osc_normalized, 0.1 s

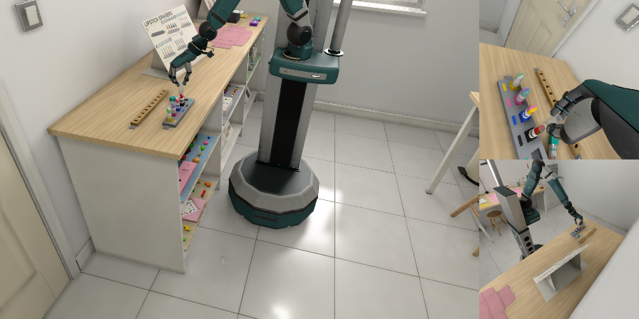R 363 -442 922, 3 -3 -100, 53 -85 4, 13, tips 15 33 124, 23 61 125, 6 62 125. Base. Camera 1554 61 1526, -77 -15 -62, -23 97 6

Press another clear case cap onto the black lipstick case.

[0.003, 0.002, -0.019, 0.000, 0.000, 0.000, 1.00, 0.000, 0.000, 0.000, 0.000, 0.000, 0.000, 0.000, 0.000, 0.000, 0.000, 0.000, 0.000]
